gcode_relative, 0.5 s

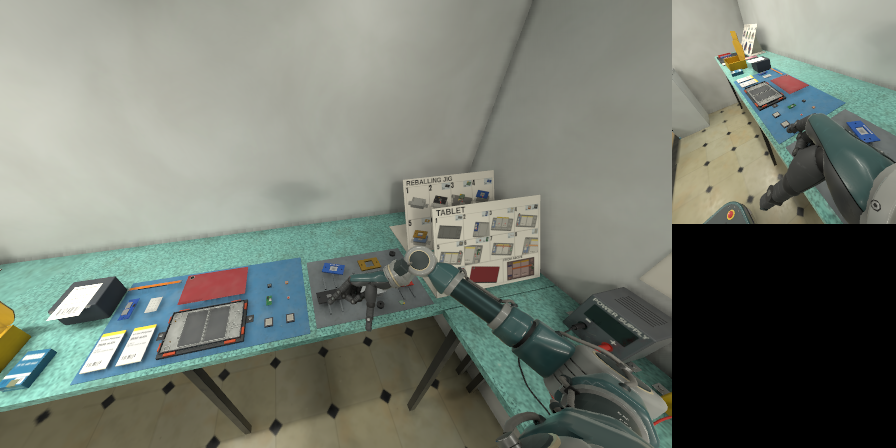R 423 -186 126, -34 58 -74, 86 51 0, 72, tips 15 -12 123, 15 106 124, 6 44 75, -10 41 67, -22 39 60. Base. Camera 133 -37 650, 75 -29 -60, -37 -93 0

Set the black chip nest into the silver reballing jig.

G91 G1 X0.1 Y-0.4 Z-0.1 A0.0 B0.0 C0.0 S71.7
M100 (base) 108.8 18.6 -4.5
